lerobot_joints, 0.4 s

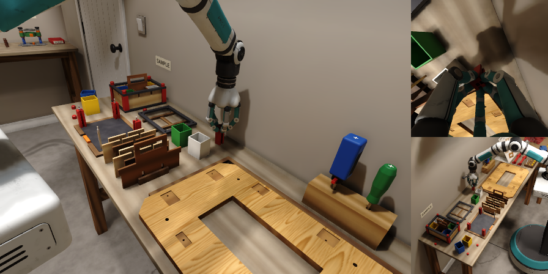R joints -8 58 68 0 54 103, 726 91 97, 0 0 -100, -9 -100 0, 15, tips 0 -19 146, 14 -3 146, 6 12 144, -7 12 145, -17 -5 146. Torso joints 798. Base. Camera 118 -327 484, 68 54 -51, 65 -76 7
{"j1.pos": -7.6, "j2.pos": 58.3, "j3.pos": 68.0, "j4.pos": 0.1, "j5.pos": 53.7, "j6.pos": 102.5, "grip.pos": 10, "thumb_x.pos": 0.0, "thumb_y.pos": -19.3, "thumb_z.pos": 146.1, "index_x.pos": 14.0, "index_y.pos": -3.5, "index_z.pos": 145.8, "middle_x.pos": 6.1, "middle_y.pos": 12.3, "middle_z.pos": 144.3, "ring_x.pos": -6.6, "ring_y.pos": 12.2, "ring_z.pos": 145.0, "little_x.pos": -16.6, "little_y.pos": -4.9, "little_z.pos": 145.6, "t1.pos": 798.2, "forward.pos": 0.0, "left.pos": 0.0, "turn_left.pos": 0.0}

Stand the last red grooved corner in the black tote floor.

{"j1.pos": -7.8, "j2.pos": 53.4, "j3.pos": 69.9, "j4.pos": 0.2, "j5.pos": 56.3, "j6.pos": 102.2, "grip.pos": 0, "thumb_x.pos": 0.0, "thumb_y.pos": 4.7, "thumb_z.pos": 131.1, "index_x.pos": -14.0, "index_y.pos": 2.3, "index_z.pos": 126.1, "middle_x.pos": -0.9, "middle_y.pos": -9.7, "middle_z.pos": 130.3, "ring_x.pos": 1.4, "ring_y.pos": -11.8, "ring_z.pos": 129.0, "little_x.pos": 12.4, "little_y.pos": 3.1, "little_z.pos": 124.6, "t1.pos": 798.4, "forward.pos": 0.0, "left.pos": 0.0, "turn_left.pos": 0.0}
